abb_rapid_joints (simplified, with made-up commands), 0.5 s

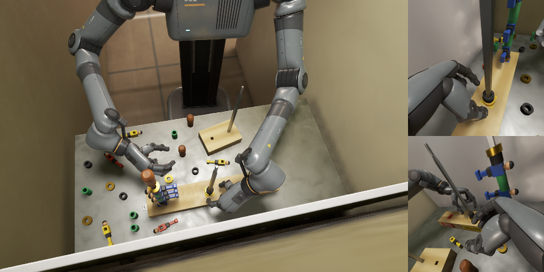R joints -3 48 -7 114 97 -54 17, 486 -176 155, -23 83 -50, 97 24 -6, 37, tips 17 20 124, 26 72 125, 6 74 125, -13 41 66. L joints 40 17 -32 75 60 -66 5, 613 -20 92, -34 -31 -89, -78 62 8, 31, tips 17 -14 123, 26 -79 125, 6 -43 72, -13 -40 64. Torso joints 616. Camera 770 -117 949, -40 8 -91, 10 99 4
T_ROB_R: MoveAbsJ [-3.1,48.2,-6.7,113.8,97.1,-53.5,17.2], v10, fine, tool0;
T_ROB_R: g_MoveTo 36.7;
T_ROB_R: Set_thumb [17.1,19.8,124.0];
T_ROB_R: Set_index [25.8,72.4,124.8];
T_ROB_R: Set_middle [5.6,73.7,124.6];
T_ROB_R: Set_ring [-13.1,40.6,66.3];
T_ROB_L: MoveAbsJ [39.7,16.7,-32.3,75.2,59.8,-66.5,5.2], v10, fine, tool0;
T_ROB_L: g_MoveTo 31.0;
T_ROB_L: Set_thumb [17.0,-13.7,123.4];
T_ROB_L: Set_index [26.5,-79.2,125.1];
T_ROB_L: Set_middle [5.6,-43.1,72.3];
T_ROB_L: Set_ring [-13.2,-40.3,64.1];
Set_torso [615.5];

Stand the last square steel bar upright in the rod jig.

T_ROB_R: MoveAbsJ [-12.6,36.6,-12.8,121.2,99.7,-45.9,13.0], v300, fine, tool0;
T_ROB_R: g_MoveTo 33.0;
T_ROB_R: Set_thumb [17.1,22.0,123.0];
T_ROB_R: Set_index [25.7,70.9,124.8];
T_ROB_R: Set_middle [5.6,71.9,124.6];
T_ROB_R: Set_ring [-13.2,40.6,67.1];
T_ROB_L: MoveAbsJ [26.4,22.2,-28.3,93.2,45.9,-64.8,27.1], v150, fine, tool0;
T_ROB_L: g_MoveTo 32.0;
T_ROB_L: Set_thumb [17.1,-12.8,123.4];
T_ROB_L: Set_index [26.2,-79.6,125.1];
T_ROB_L: Set_middle [5.6,-43.8,74.9];
T_ROB_L: Set_ring [-13.3,-40.3,65.9];
